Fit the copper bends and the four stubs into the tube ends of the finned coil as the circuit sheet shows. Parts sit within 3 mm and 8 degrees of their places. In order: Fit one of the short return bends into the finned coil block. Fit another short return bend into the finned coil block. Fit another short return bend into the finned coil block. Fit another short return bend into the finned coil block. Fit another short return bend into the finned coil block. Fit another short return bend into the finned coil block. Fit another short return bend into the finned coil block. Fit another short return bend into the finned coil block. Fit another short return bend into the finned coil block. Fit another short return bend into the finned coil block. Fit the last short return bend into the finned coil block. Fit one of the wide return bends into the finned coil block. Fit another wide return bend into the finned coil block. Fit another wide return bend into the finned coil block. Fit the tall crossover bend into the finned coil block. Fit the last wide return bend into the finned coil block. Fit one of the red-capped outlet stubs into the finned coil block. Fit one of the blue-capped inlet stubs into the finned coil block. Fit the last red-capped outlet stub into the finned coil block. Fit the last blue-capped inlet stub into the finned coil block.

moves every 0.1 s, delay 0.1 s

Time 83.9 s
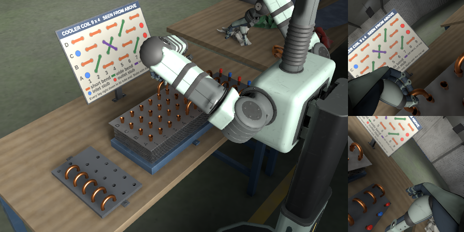C539 R569679609500600500424500565080t513490603i518589604m503590605r489590602e577595543 L488695552508597522574509433007t511485606i518466596m504465593r492473557e488618466

L500505499
L501506499
L501506499
L501507498
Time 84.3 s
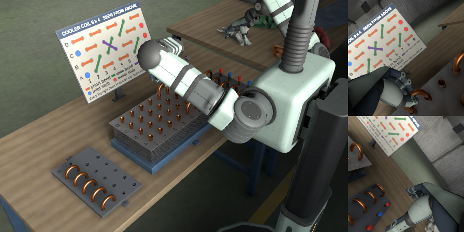C539 R569679609500600500424500565080t513490603i518589604m503590605r489590602e577595543 L488698552513597521574505433007t511485606i518466596m504465593r492473557e487619465

L500506499
L500504499498501499500
L499501500497500497500
hold
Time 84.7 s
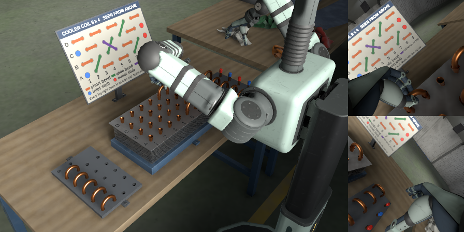C539 R569679609500600500424500565080t513490603i518589604m503590605r489590602e577595543 L488701552513597520573504432007t511485606i518466596m504465593r492473557e487621466

hold
hold
Lt501506499i500500501m500500501
Lt504512499i499501500m500501501
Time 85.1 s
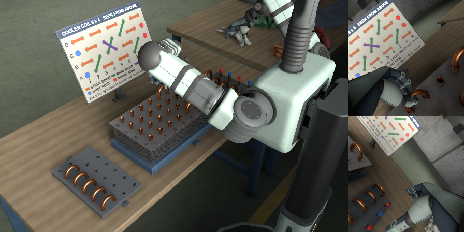C539 R569679609500600500424500565080t513490603i518589604m503590605r489590602e577595543 L488701552515597518574501432007t511485606i518466596m504465593r492473557e487621467

Lt507513499i499502500
Lt504512499i500501500
Lt499507499i500499501
Lt496504500m500499500
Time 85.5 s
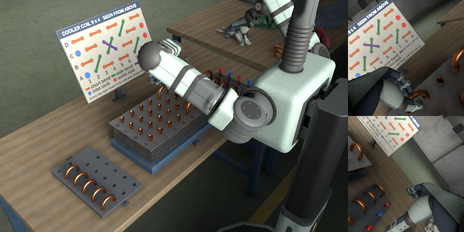C539 R569679609500600500424500565080t513490603i518589604m503590605r489590602e577595543 L488701552515597518574501432018t516498605i517467597m504466594r492473557e487621467

Lt497500500
Lt498499500
hold
Lt500498500
Lt500498500
Lt500498500
L501498499
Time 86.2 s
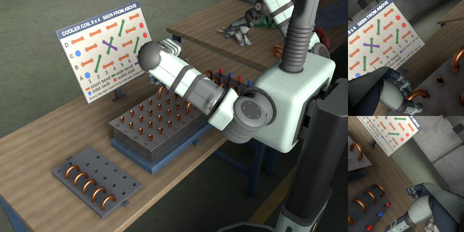C539 R569679609500600500424500565080t513490603i518589604m503590605r489590602e577595543 L488701552515597518574501432020t512499605i517466598m504465594r492473557e487621467

L500492499t500499500
L500484498
L496481493
L491484486
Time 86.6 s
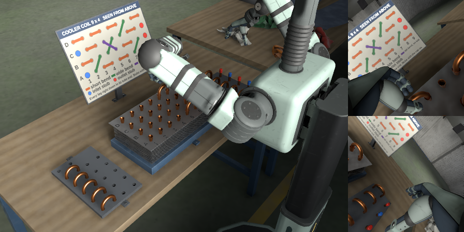C539 R569679609500600500424500565080t513490603i518589604m503590605r489590602e577595543 L487696552515597518574501432019t512498605i517466598m504465594r492473557e488619466

L481489474e488498472
L472494463e484501462
L467498456499500500500e484503456
L466500454e486505454
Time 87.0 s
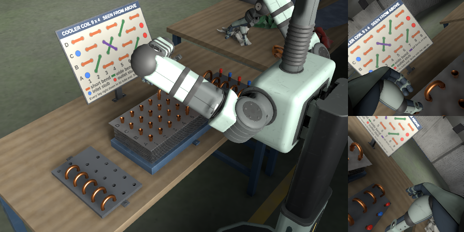C539 R569679609500600499424500565080t513490603i518589604m503590605r489590602e577595543 L478693540515597518574501432019t512498605i517466598m504465594r492473557e483617454

L466503454499500500500e488508454
L466504456e491510456
L466505456499500500500e494512458
L466506456e497513459
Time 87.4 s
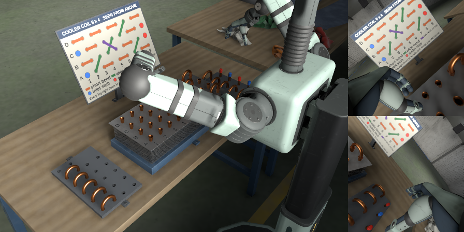C539 R569679608500600500424500565080t513490603i518589604m503590605r489590602e577595543 L463694521515597517574500432019t512498605i517466598m504465594r492473557e479620434

L466508456499500501500e499514461
L466509456e500516466
L466511457499499500500e501517470
L467513457499499500500
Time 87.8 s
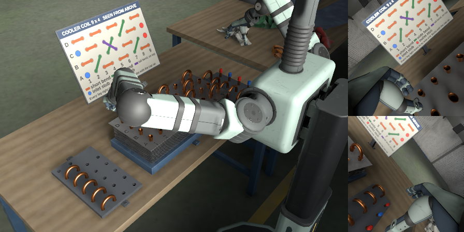C539 R569679608500600500424500565080t513490603i518589604m503590605r489590602e577595543 L448698503514598516574500432019t512498605i517466598m504465594r492473557e478626416

L467514458
L467515458499500501500
L468518459
L469520459499500500500
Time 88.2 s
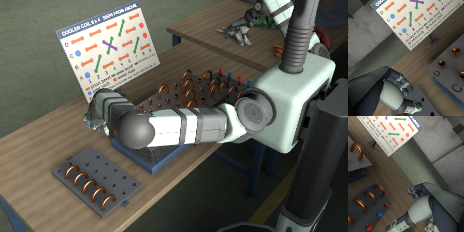C539 R569679608500600500424500565080t513490603i518589604m503590605r489590602e577595543 L434704485514598515574500433019t512497605i517466598m504465594r492473557e480632405

L470523461499499500500
L471526463
L475530467499500501500
L479531472
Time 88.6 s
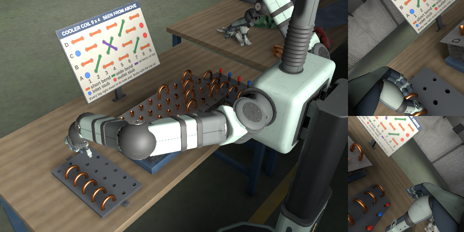C539 R568679608500600500424500565080t513490603i518589604m503590605r489590602e577595543 L421715468514598514574499433019t512497605i517466598m504465594r492473557e480638401

L488527482
L495521492
L500510498
L502502500
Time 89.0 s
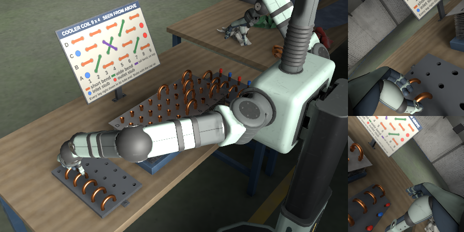C539 R568679608500600500424500565080t513490603i518589604m503590605r489590602e577595543 L416726461514598513574499433019t512497605i517466598m504465594r492473557e479643404

hold
hold
hold
L501499500
L501501501
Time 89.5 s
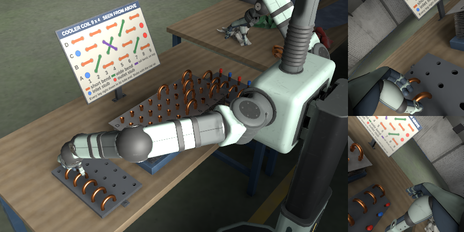C539 R568679608500600500424500565080t513490603i518589604m503590605r489590602e577595543 L416727461513598513574499433019t512497605i517466598m504465594r492473557e478643404

L501504502499500500500
L501507501
L502510500
L503510499
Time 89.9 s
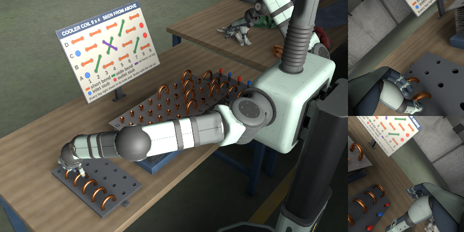C539 R568679608500600500424500565080t513490603i518589604m503590605r489590602e577595543 L415729462514598512574498433019t512497605i517466598m504465594r492473557e478644405

L503507499
L503503499
hold
hold
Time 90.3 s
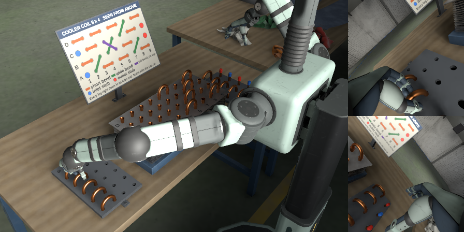C539 R568679608500600500424500565080t513490603i518589604m503590605r489590602e577595543 L416732461513598513574498433019t512497605i517466598m504465594r492473557e477645406

hold
hold
hold
L503498500
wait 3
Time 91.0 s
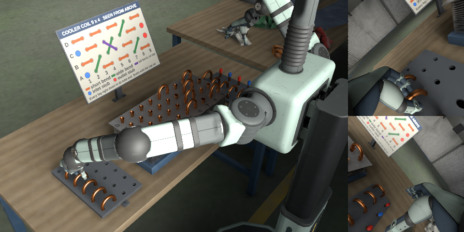C539 R568679608500600500424500565080t513490603i518589604m503590605r489590602e577595543 L417732461513598512574498433019t512497605i517466598m504465594r492473557e478645406

L501499501t500487500
Lt499487500
Lt500488500
Lt500490500
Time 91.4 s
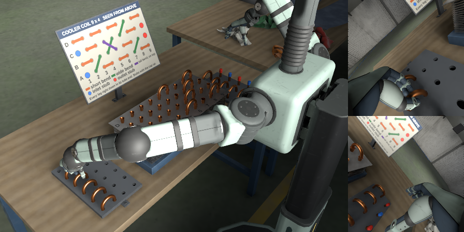C539 R568679608500600500424500565080t513490603i518589604m503590605r489590602e577595543 L416732462513598512574498433009t512487605i517466598m504465594r492473557e478645406

Lt500491500i500500499
Li500500499m500501499
Lt500492500m500502499
Li500502499m500504498
Lt500491500i499503498
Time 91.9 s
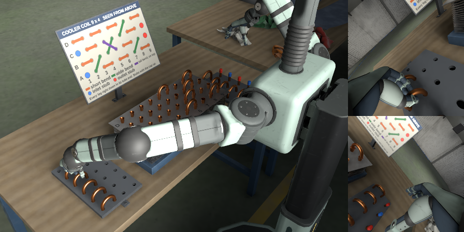C539 R569679608500600500424500565080t513490603i518589604m503590605r489590602e577595543 L416732462513598512574498433007t512484606i517464598m504464595r492473557e478645406

Lt500490499i499504498m500504497
hold
hold
L502494500t501496499i500501500m500501499
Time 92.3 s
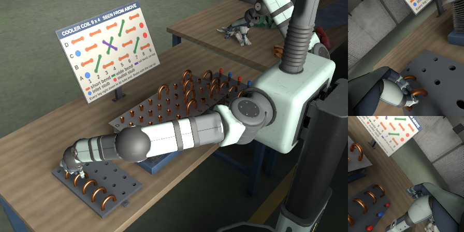C539 R568679608500600500424500565080t513490603i518589604m503590605r489590602e577595543 L416732462514598512574498433006t512484606i517465597m504464595r492473557e477645406

L502487500t501497499m500502498
L503476501t501498498m500502497
L505466504t500496499i500502499m500503497e505491490
L510457511t500492498i500502498m500503497e506487490
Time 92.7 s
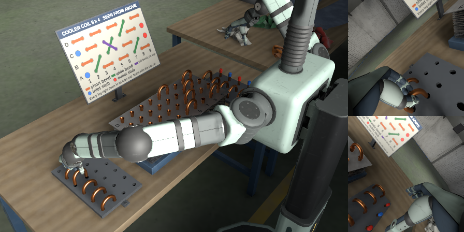C539 R568679608500600500424500565080t513490603i518589604m503590605r489590602e577595543 L417725462513598513574498433007t512485605i516465598m504465594r492473557e478643404

L516453518t500488498m500503498
L521454525500500500500
L525458529
L527462532500500500500t500493500i500500501m500500501
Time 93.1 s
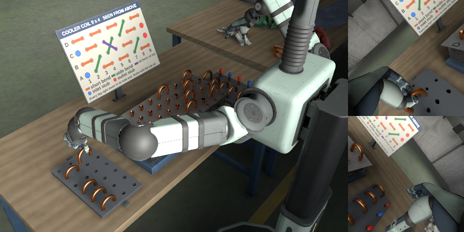C539 R569679608500600500424500565080t513490603i518589604m503590605r489590602e577595544 L423707470513598513574499433006t513484605i516465597m504465593r492473557e481637400

L529465534t499494500i500501500
L530470537m500501501
L532473539t498494500i501504498
L533477541501500500500m500503498
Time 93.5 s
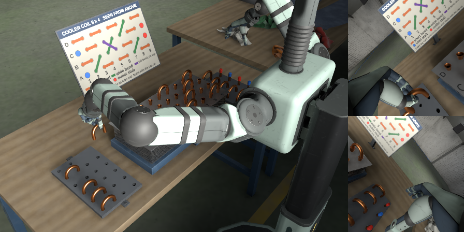C539 R568679608500600500424500565080t513490603i518589604m503590605r489590602e577595543 L435693486513598513574499433007t512484605i516464598m504464595r492473557e482629403

L534481542t498493500i501505498m500504497
L535486543e497483532
L535491543500500501500e497486536
L535496543
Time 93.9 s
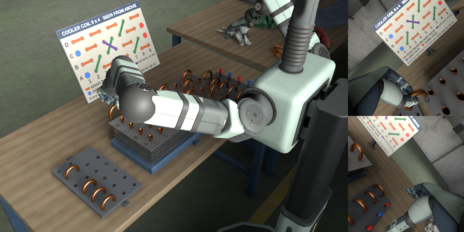C539 R569679608500600500424500565080t513490603i518589604m503590605r489590602e577595543 L449686504513598514575499433006t510485606i516466598m504465595r492473557e481621414

L535499544
L535503544501500500500
L534507542
L529511536
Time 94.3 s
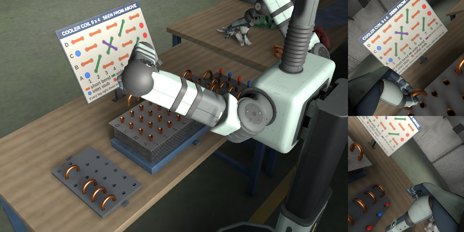C539 R569679609500600500424500565080t513490603i518589604m503590605r489590602e577595543 L463687523512598514575500434006t510485606i516466598m504465595r492473557e481615432

L523513528
L514514516
L506513506e497510512
L501508500
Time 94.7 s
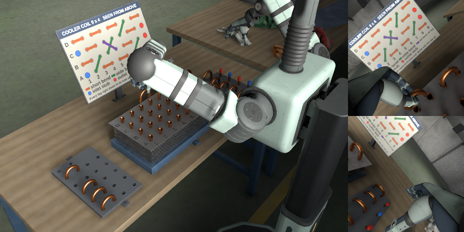C539 R569679609500600500424500565080t513490603i518589604m503590605r489590602e577595543 L472693533512598514575500434006t510485606i516466598m504465595r492473557e482615446

hold
hold
hold
hold
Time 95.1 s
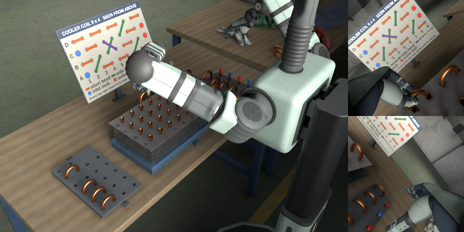C539 R569679608500600500424500565080t513490603i518589604m503590605r489590602e577595543 L471694533512598514575500434006t510485606i516466598m504465595r492473557e481617447

hold
hold
L500499498
hold
hold
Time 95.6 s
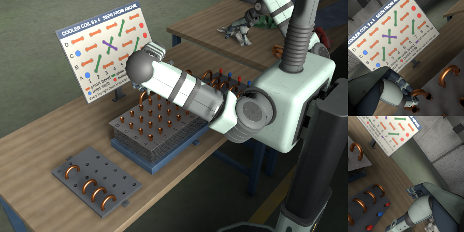C539 R569679609500600500424500565080t513490603i518589604m503590605r489590602e577595543 L471694533512598514575500434006t510485606i516466598m504465595r492473557e481617447

L501500499
hold
L501501499500500499500
L500502500500500497500
L499503500500500495500
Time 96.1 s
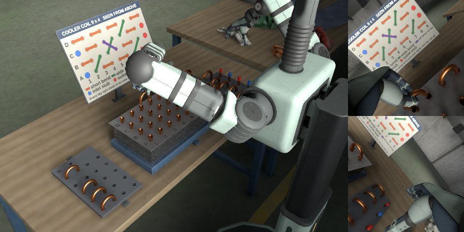C539 R569679609500600500424500565080t513490603i518589604m503590605r489590602e577595543 L471695533513598514575499433006t510485606i516466598m504465595r492473557e481617447

L499503500499500494500
L500504500500500495500
L501505500
L501506499
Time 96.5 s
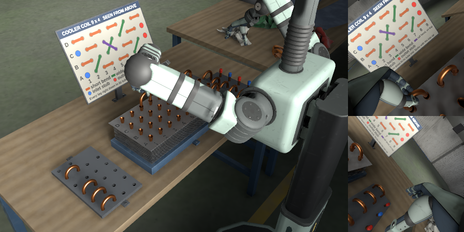C539 R569679609500600500424500565080t513490603i518589604m503590605r489590602e577595543 L471697534521597514574494433006t510485606i516466598m504465595r492473557e480619447

L501506499
L501506499
L501507499
L500506499499500499500
